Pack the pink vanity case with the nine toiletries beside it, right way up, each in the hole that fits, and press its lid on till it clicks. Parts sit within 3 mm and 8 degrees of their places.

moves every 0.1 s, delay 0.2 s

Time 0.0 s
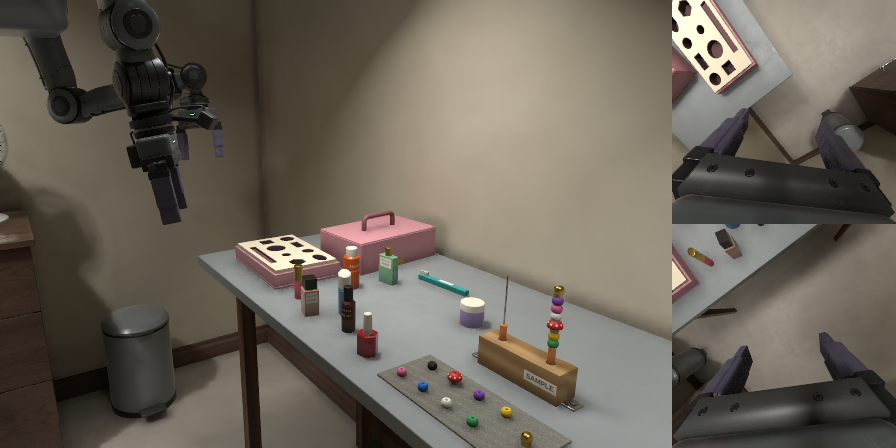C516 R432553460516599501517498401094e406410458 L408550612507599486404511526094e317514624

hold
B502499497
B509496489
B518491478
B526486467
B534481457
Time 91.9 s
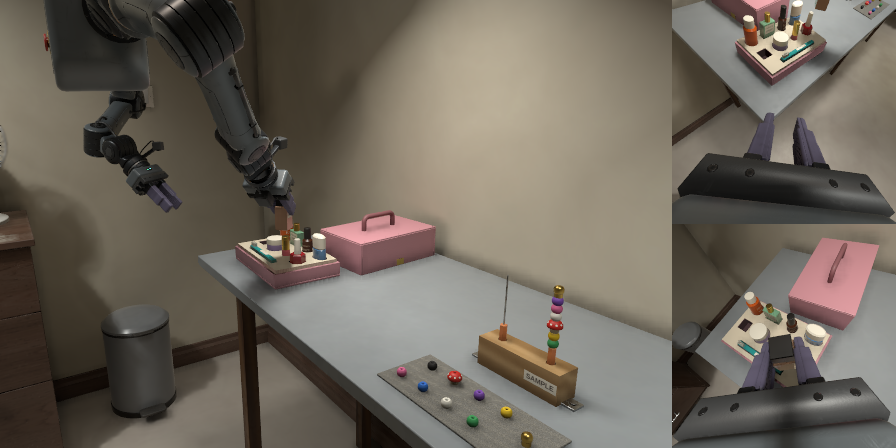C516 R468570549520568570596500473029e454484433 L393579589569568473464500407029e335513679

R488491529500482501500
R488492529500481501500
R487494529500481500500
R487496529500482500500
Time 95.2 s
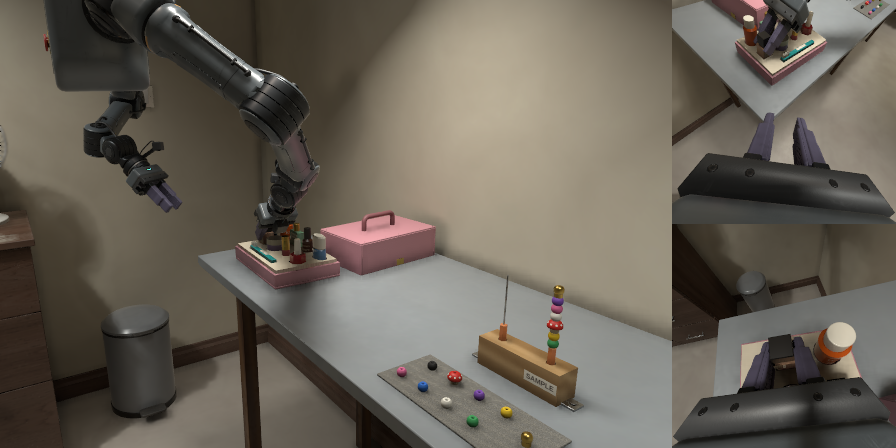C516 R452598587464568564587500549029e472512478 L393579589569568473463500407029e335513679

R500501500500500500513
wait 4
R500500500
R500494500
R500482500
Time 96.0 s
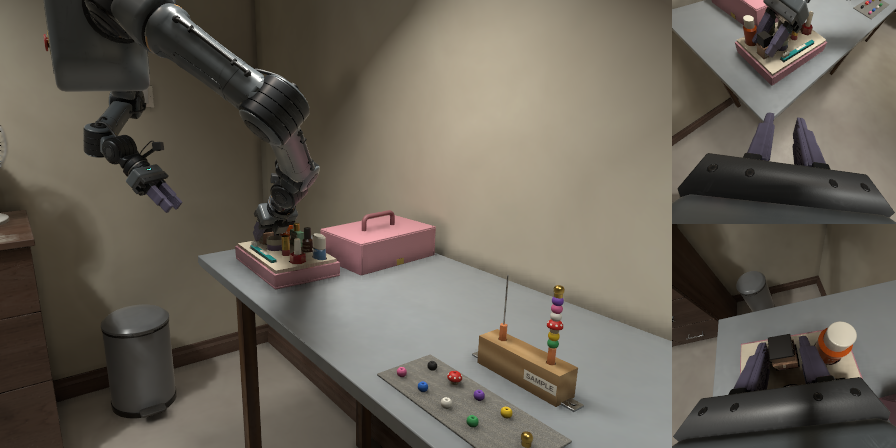C516 R452599587464568564587500549042e472512478 L393579589569568473463500407029e335513679

R501471500
R502465499
R508465500500501500500
R518470500500502500500
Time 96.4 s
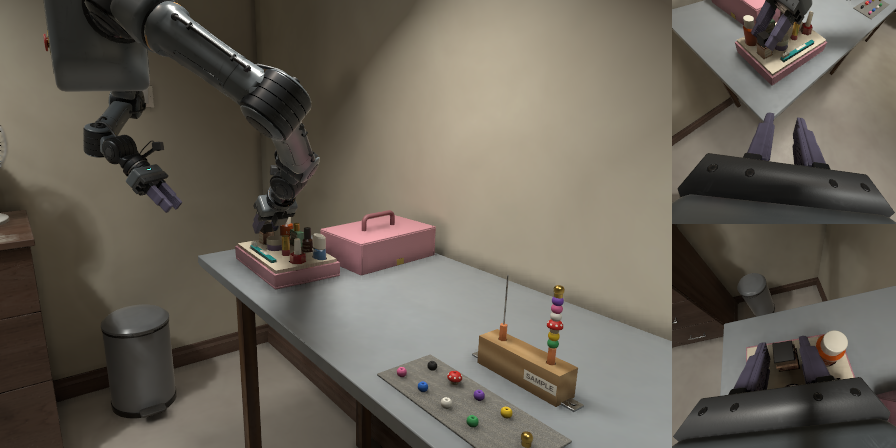C516 R452590587464568564587500549042e474507474 L393579589569568473463500407029e335513679

R526478500501507500500
R529486500501514501500
R528491500501518501500
R527494501501518500500
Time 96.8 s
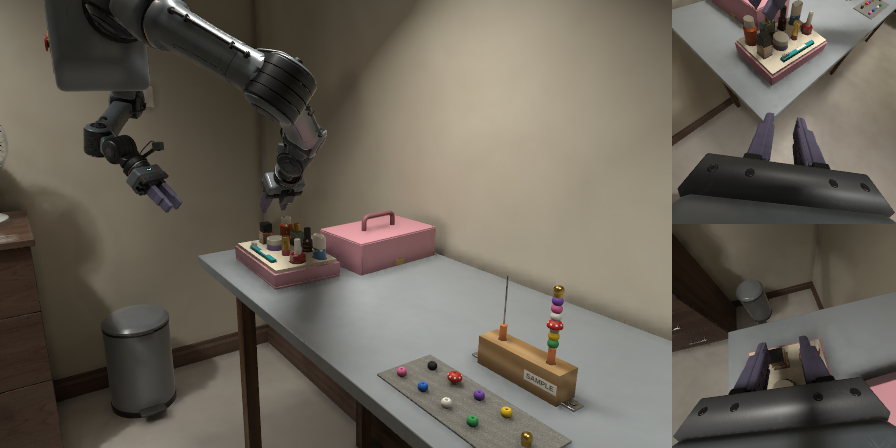C516 R461578586470568567591500541042e475502469 L393579589569568473463500407029e335513679

R528496501501519500500
R528498500501519500500
R527498500501519500500
R528498499501519500500
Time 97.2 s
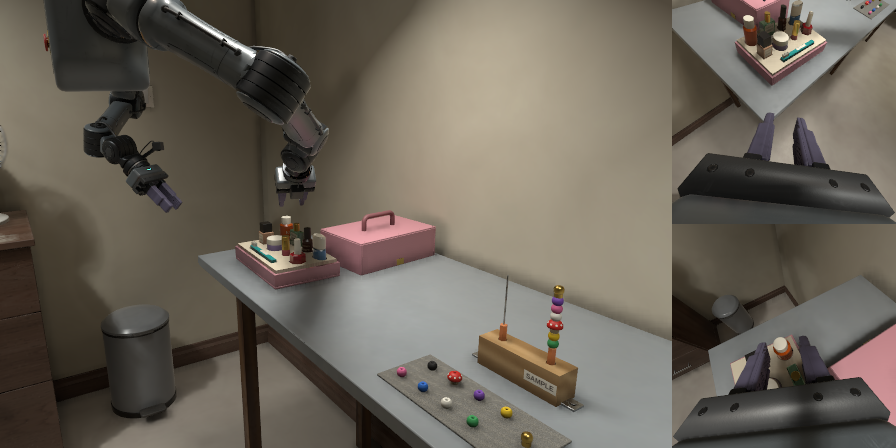C516 R473575586489567574599500514042e472503464 L393579589569568473463500407029e335513679

R528499499501519500500
R528500499501519500500
R527500499501519499500
R528500499501519499500
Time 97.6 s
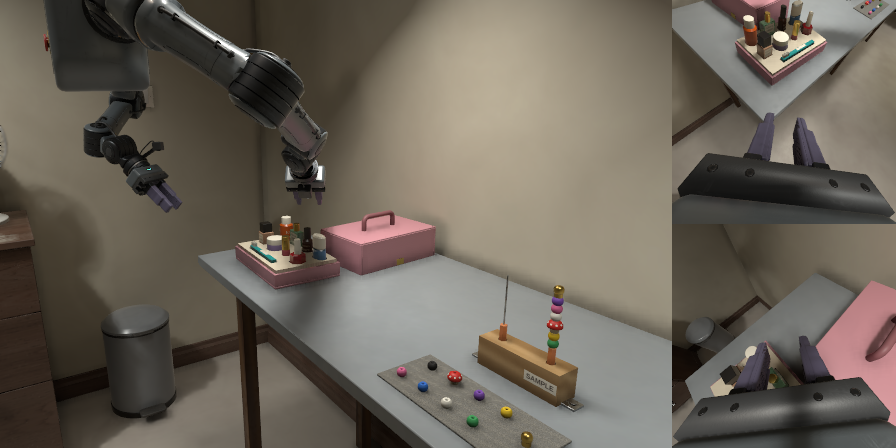C516 R485575586511566575599500486042e470504462 L393579589569568473463500407029e335513679

R527501498500519500500
R528500498500519500500
R528500498501519499500
R527501497501519499500
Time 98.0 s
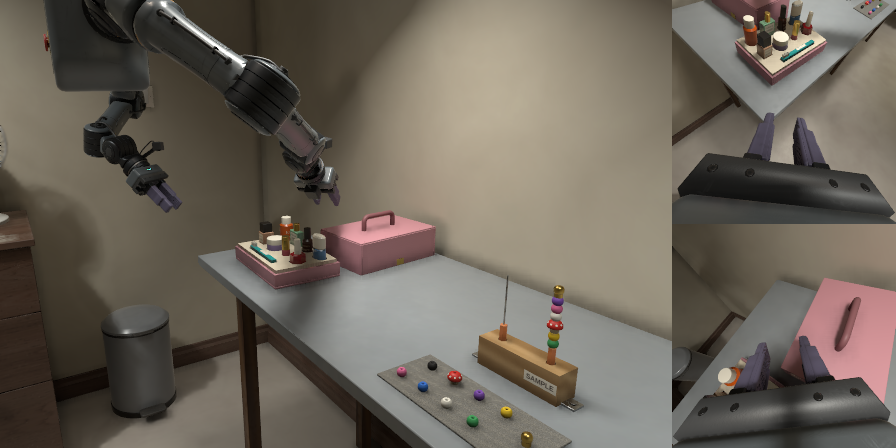C516 R498575585532565569591500458042e469507464 L393579589569568473464500407029e335513679

R527501497501519499500e501506510
R527500497501519499500
R527500497500517499500
R526501497500515499500
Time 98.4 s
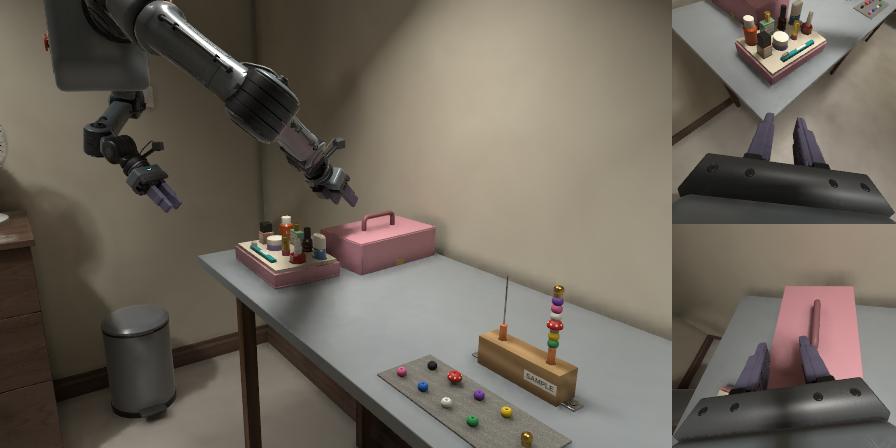C516 R510575583551564558575500434042e469510468 L392579589569568473464500407029e335513679

R523501498500512499500
R519501499500507500500
R513500499500503500500
hold
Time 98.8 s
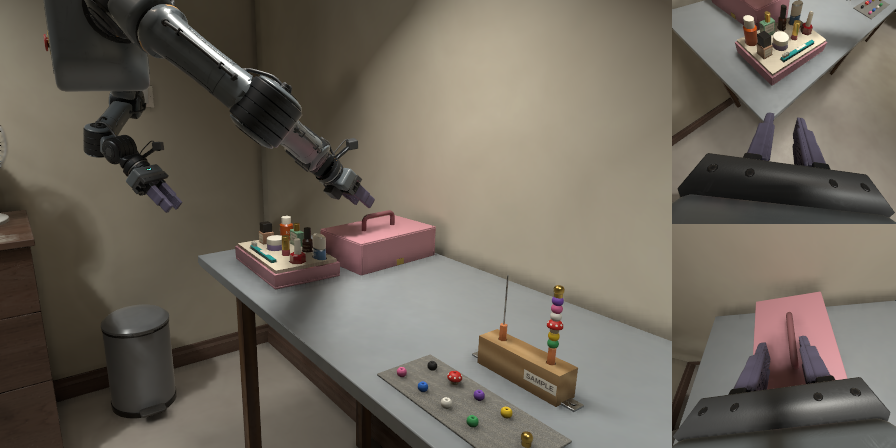C516 R520576582562563546560500420042e470513473 L393579589569568473464500407029e335513679

hold
R500500500
hold
R502504501
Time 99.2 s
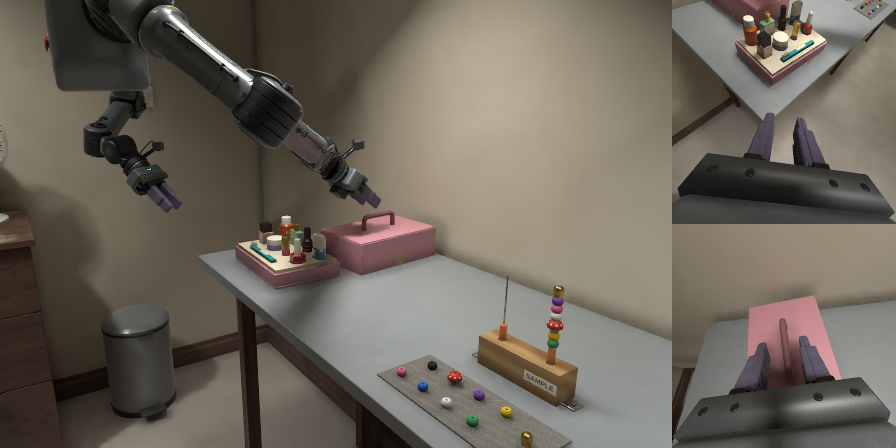C516 R523576582563563545559500419042e470513473 L392579589569568473464500407029e335513679

R505510504
R509517508
R513523510
R512524510
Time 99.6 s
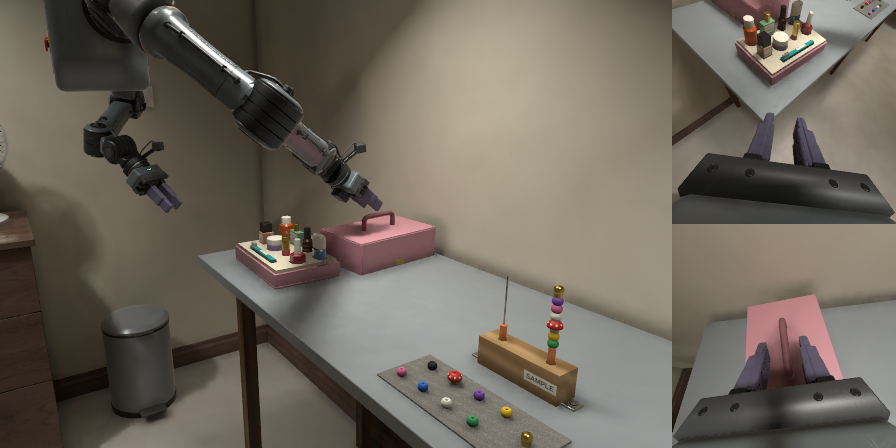C516 R525580584563563545559500419042e470514476 L393579589569568473464500407029e335513679

R511521509
R509516507
R506511504
R503507502500500500460
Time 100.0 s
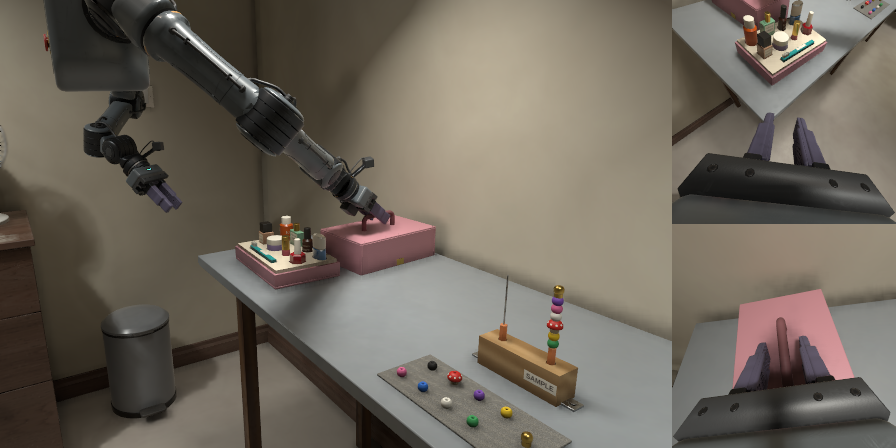C516 R530589588563563546559500419042e470518484 L393579589569568473464500407029e335513679

R501504501500500500460
R500502501500500500460
hold
hold
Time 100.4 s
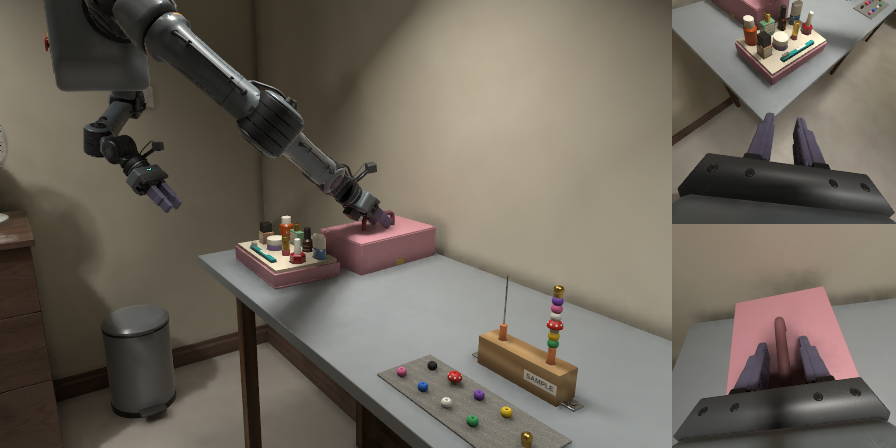C516 R531591588563563546559500419042e469518486 L393579589569568473464500407029e335513679

R500500499500500500467
hold
hold
hold
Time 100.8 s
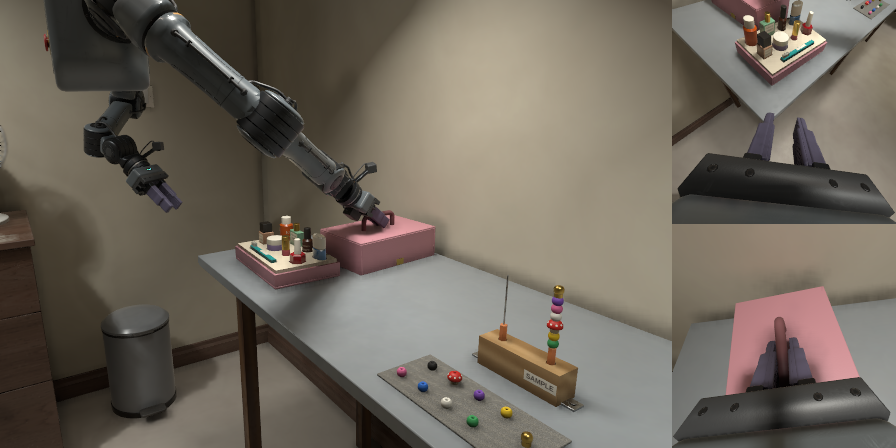C516 R531591588563563546559500419016e469518486 L393579589569568473464500407029e335513679

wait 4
R500490499
R499478499
R499463500
R496455499
R489452497500497500500
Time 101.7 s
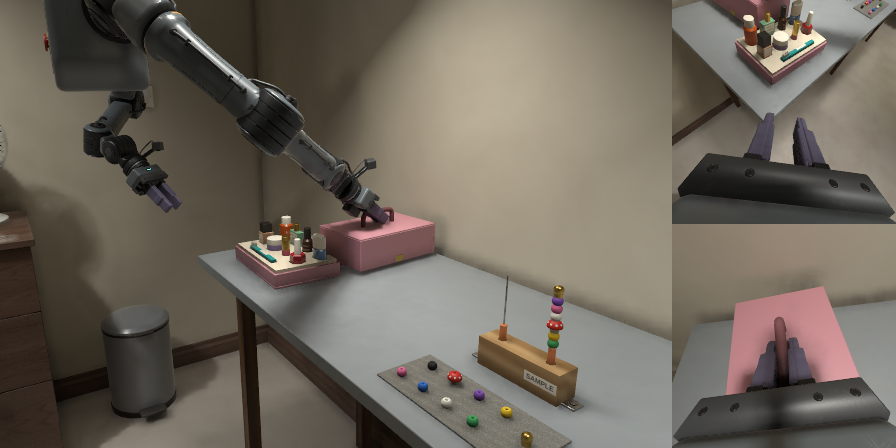C516 R530585588563563545559500419016e471515482 L392579589569568473463500407029e335513679

R483455495501493500500
R481465495501488500500
R480476496500483500500
R478483496500482500500
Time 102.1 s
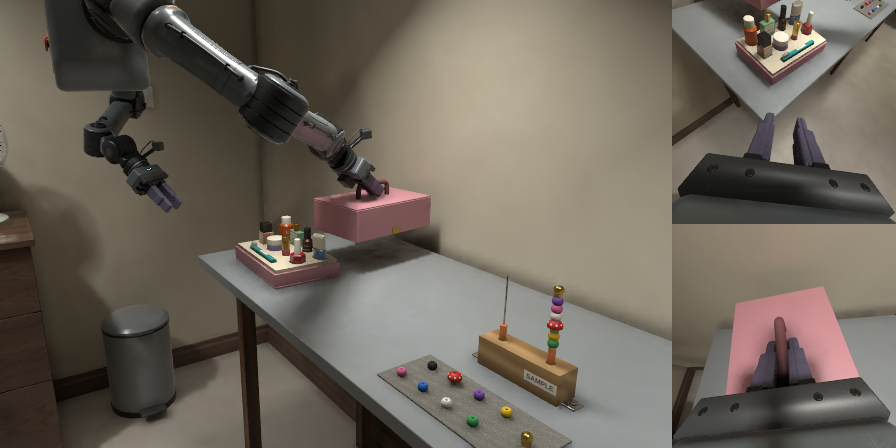C516 R525566586559563550564500423016e472509472 L392579589569568473463500407029e335513679

R476486495500482500500
R474490494500482500500
R474492493500482500500
R473495493500482500500
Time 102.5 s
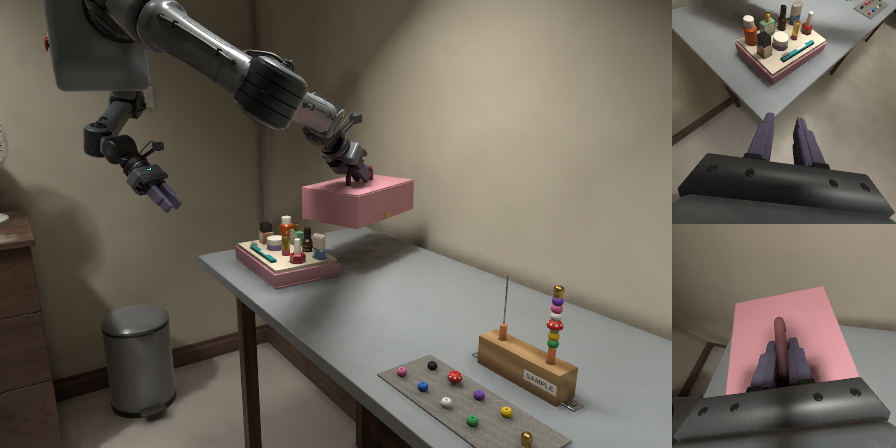C516 R515559584544563564583500444016e472502463 L392579589569568473463500407029e335513679

R473497493501482500500
R473500493501482500500
R473502492500482500500
R473502491500482500500
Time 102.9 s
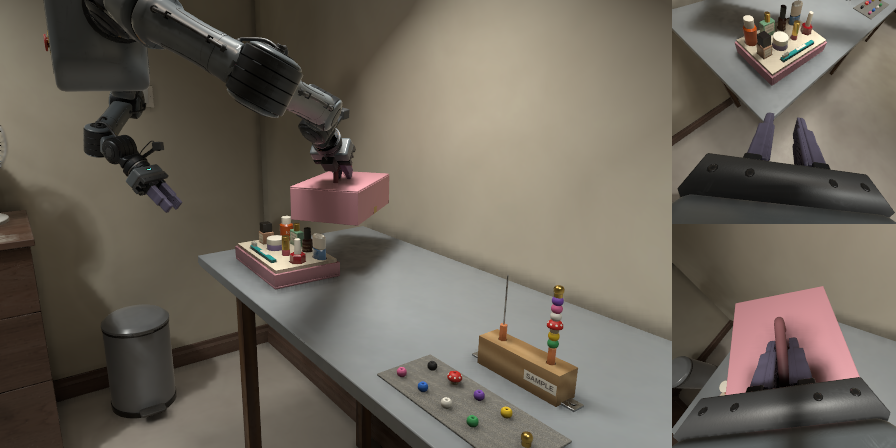C516 R503557581525563574595500468016e470498456 L392579589569568473463500407029e335513679

R473503491500482500500
R473504491500483500500
R473504492500483500500
R474505492500482500500
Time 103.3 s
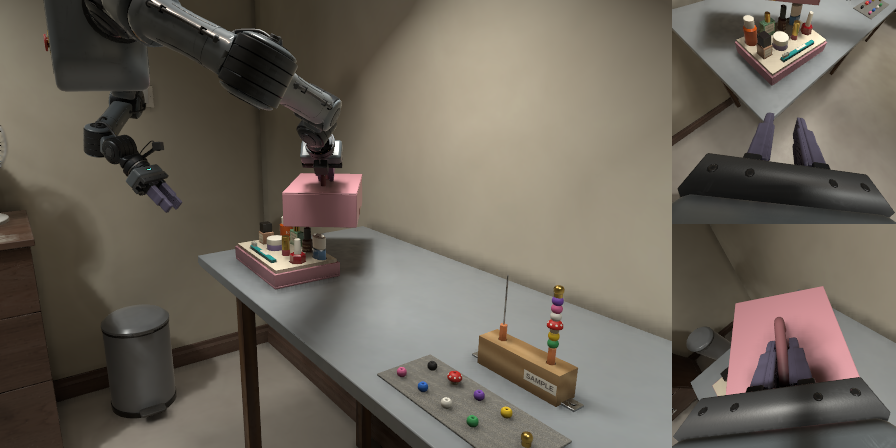C516 R490559578503563578600500496016e469496453 L392579589569568473463500407029e335513679

R474506491500482500500
R474508491500482500500
R475510490500482500500
R475512491500483500500
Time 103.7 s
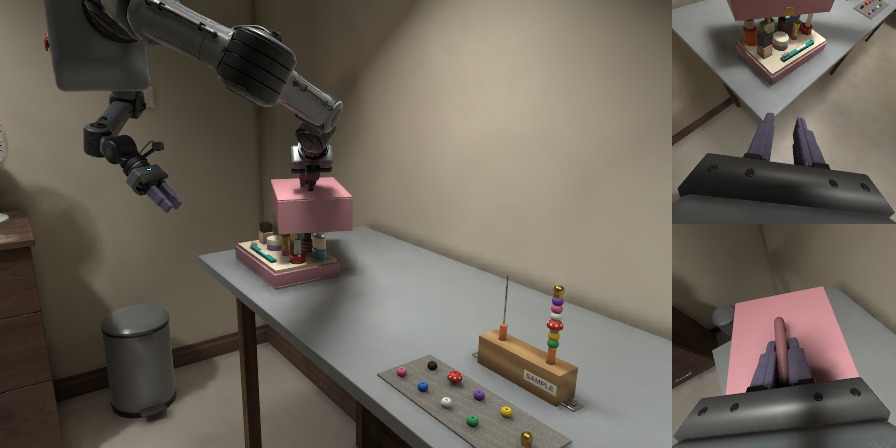C516 R479561574482563576597500523016e469495453 L393579589569568473463500407029e335513679

R475515491500484500500
R480522492500489500500
R485526494500494500500
R492522496
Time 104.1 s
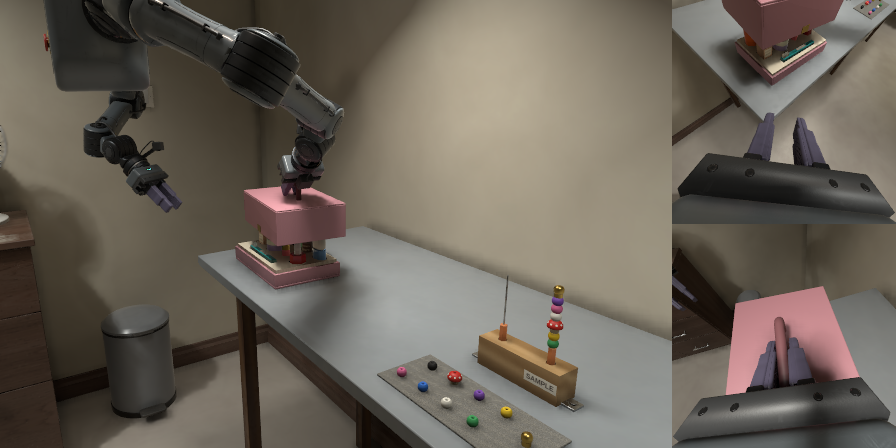C516 R468567570464563569589500546016e470497456 L393579589569568473464500407029e335513679

R497514499
R501507500
hold
hold
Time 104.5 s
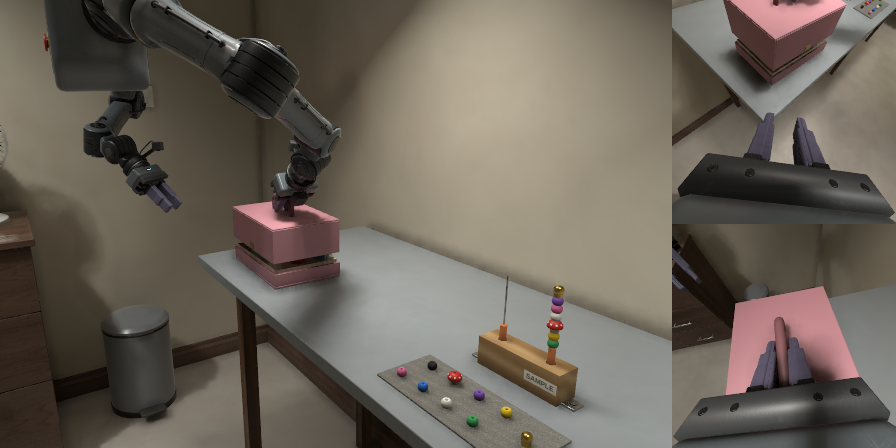C516 R464576569462563568587500549016e469500457 L392579589569568473464500407029e335513679

hold
R500502500499500500500
R500505500
R500506500
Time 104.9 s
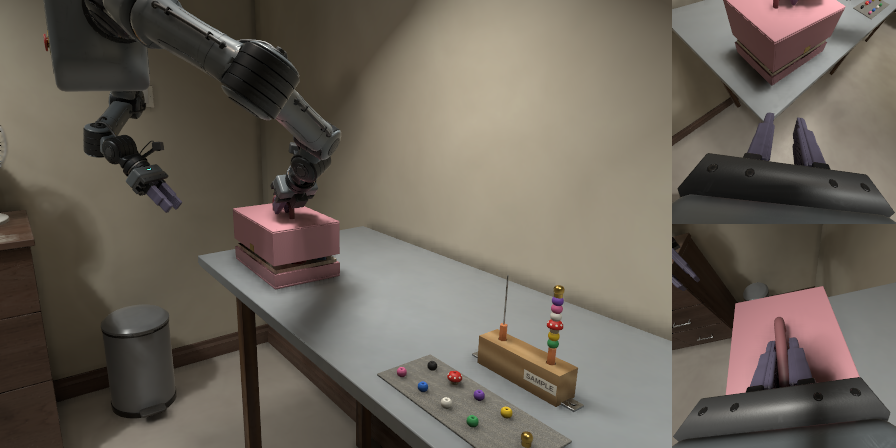C516 R465577569462563568587500549016e469500457 L393579589569568473464500407029e335513679

R500506500
R500506500
R500506500
R500505500
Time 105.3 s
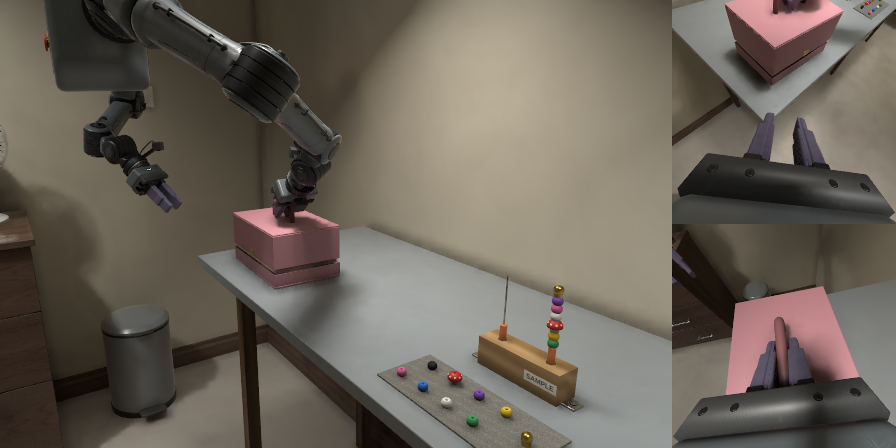C516 R464580569462563567587500549016e469501458 L393579589569568473464500407029e335513679

R501503500
R501502500
hold
hold
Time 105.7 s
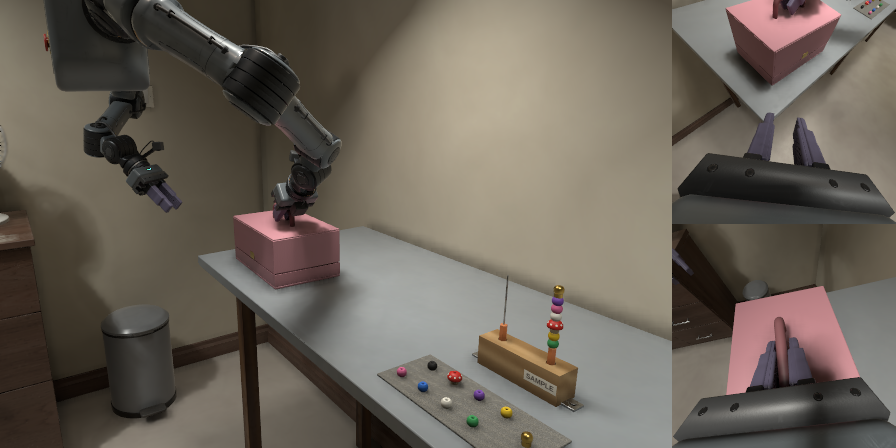C516 R465581569462563567587501549016e469502459 L393579589569568473464500407029e335513679

R499503500
R499505501500500500500
R498507501
R498509501
R497511502
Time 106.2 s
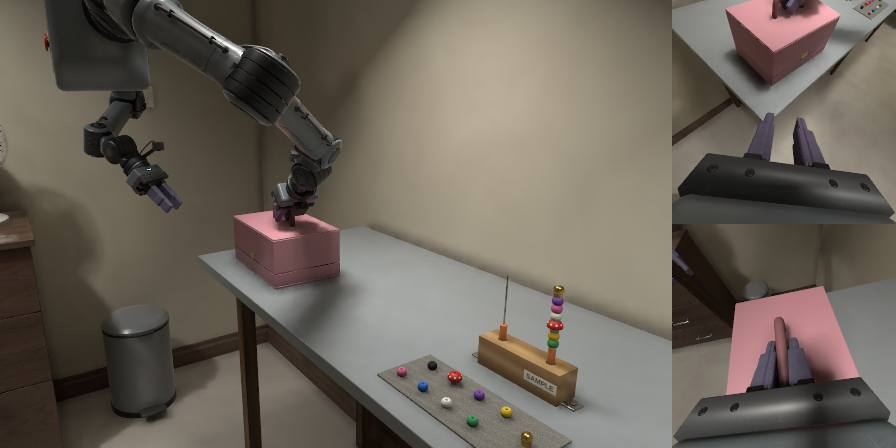C516 R465581569462563567587500549016e469502459 L393579589569568473463500407029e335513679

R497512502
R497512502499500501500
hold
R497508500
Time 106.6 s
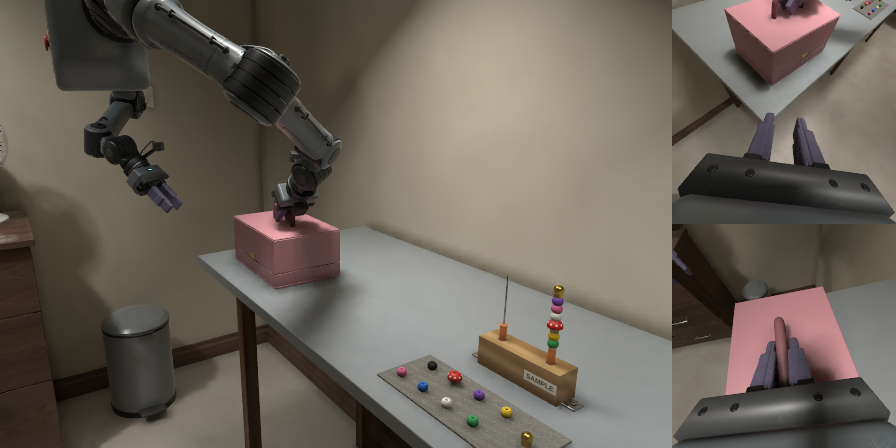C516 R465581570462563567587500549016e469502459 L393580589569567473463500407029e335513679

R498504499
R499500499
R499497499
hold
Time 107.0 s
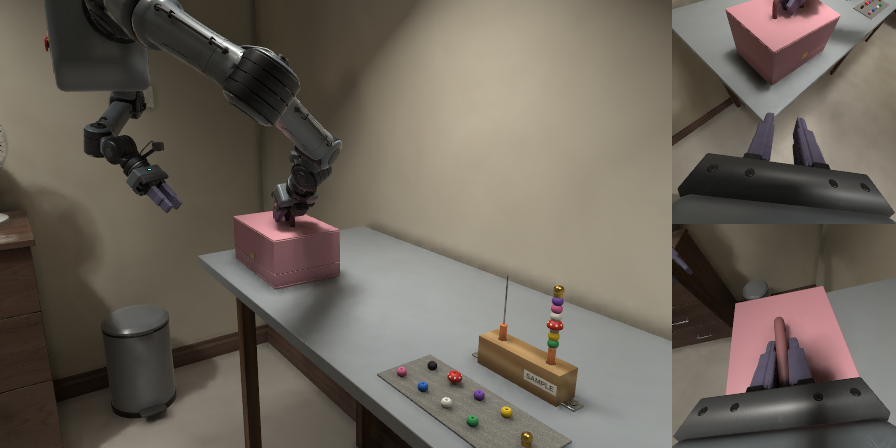C516 R465582569462563567587500549016e469502459 L393580589569568473464500407029e335513679

hold
R500497499500500500516
hold
hold
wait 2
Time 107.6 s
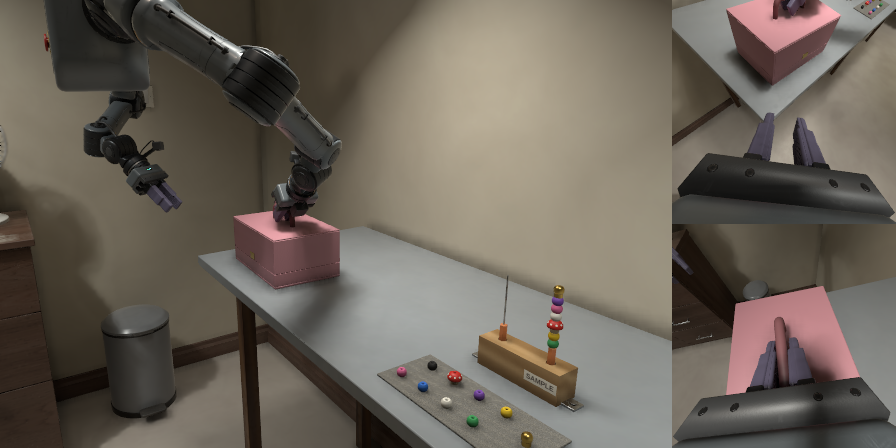C516 R465582569461563567587501549016e469502459 L392579589569568473464500407029e335513679

R500500499
R500500500499500500540
R501495499500500500540
R502488496500500500540
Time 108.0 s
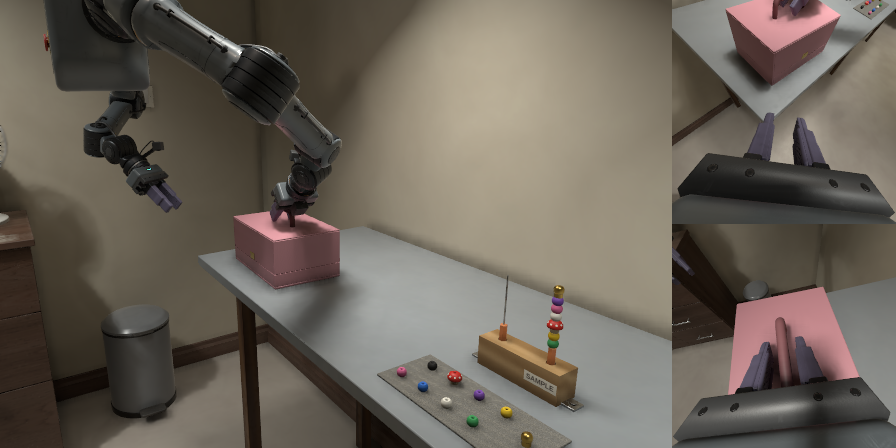C516 R464581569461563567587501549046e469502458 L392579589569568473463500407029e335513679

R504480492500500500533e502485491
R506473490
R508466487
R509461485
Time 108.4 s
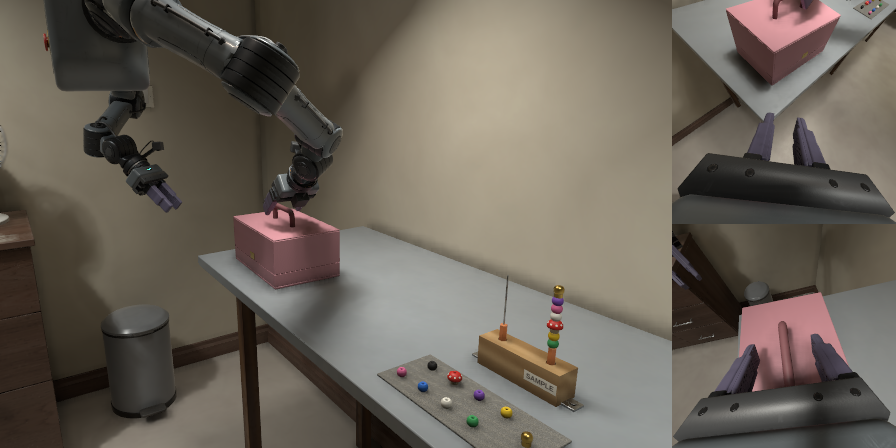C516 R466572566462563567587501549073e470496454 L393579589569568473464500407029e335513679

R510460484
R510462484
R507470487
R505479490
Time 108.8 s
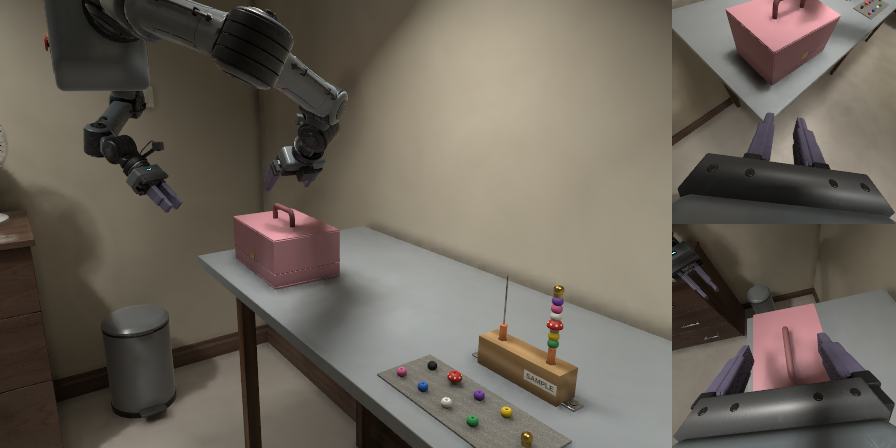C516 R470555559462563567587500549094e467486446 L393579589569568473463500407029e335513679

R503488495
hold
hold
hold
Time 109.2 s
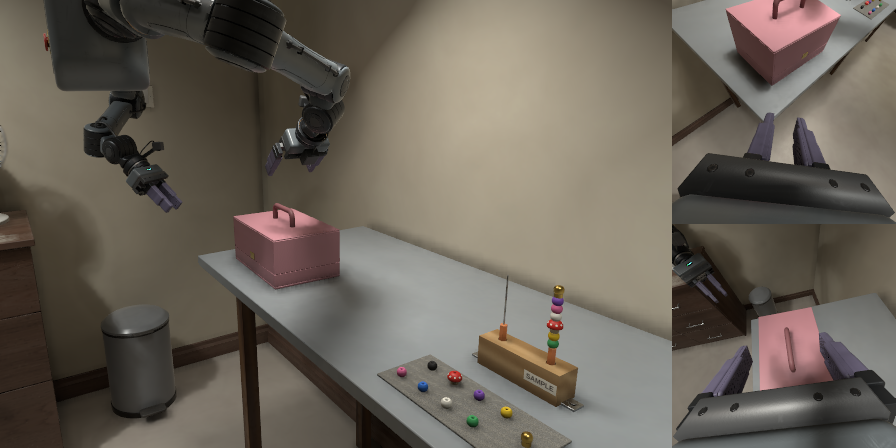C516 R472549556462563567587501549094e466483444 L393579589569568473463500407029e335513679

hold
hold
hold
hold
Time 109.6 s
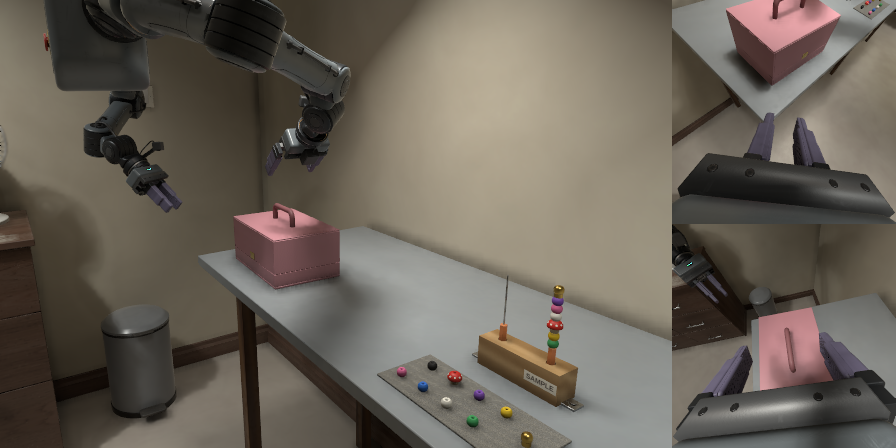C516 R472549556461563567587501549094e466483444 L393579589569568473464500407029e335513679

hold
hold
hold
hold
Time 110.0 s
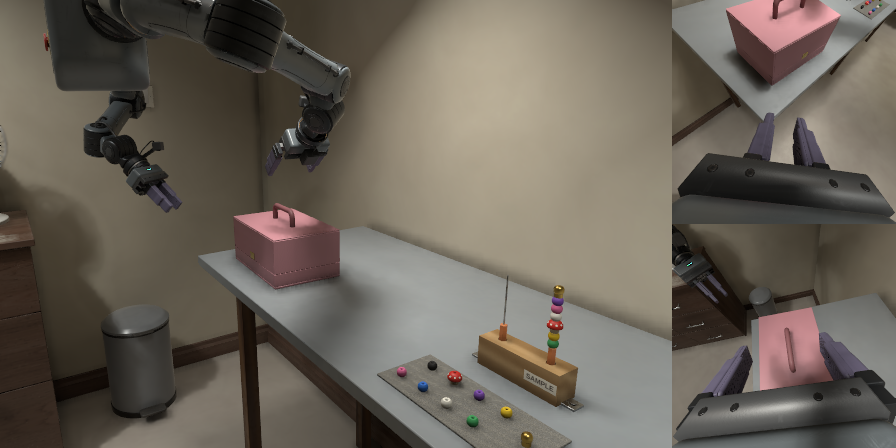C516 R472549556461563567587501549094e466483444 L393579589569568473464500407029e335513679

done
